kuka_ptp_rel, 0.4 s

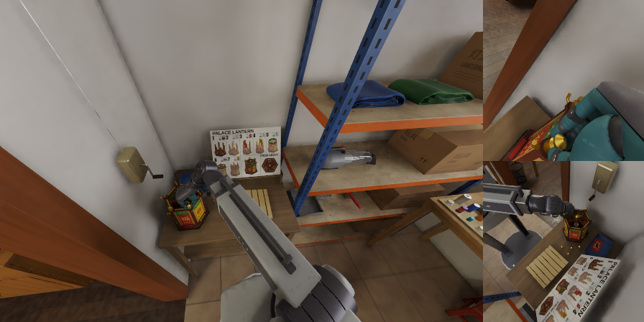R joints -32 92 27 35 -79 -71, 443 378 213, -1 0 -100, -18 98 0, 6, tips 15 36 122, 23 59 122, 6 55 122, -7 29 64, -17 31 57. Torso joints 697. Base. Camera 35 166 880, 71 -5 -70, -7 -100 0

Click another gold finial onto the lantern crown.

PTP_REL {A1 -0.04, A2 -0.66, A3 1.1, A4 0.06, A5 0.53, A6 -0.33}
GRIP(0.0)
SET_thumb({thumb_x 1.2, thumb_y 9.3, thumb_z -5.8})
SET_index({index_x -0.4, index_y -4.7, index_z -2.5})
SET_middle({middle_x -0.9, middle_y -3.7, middle_z -2.3})
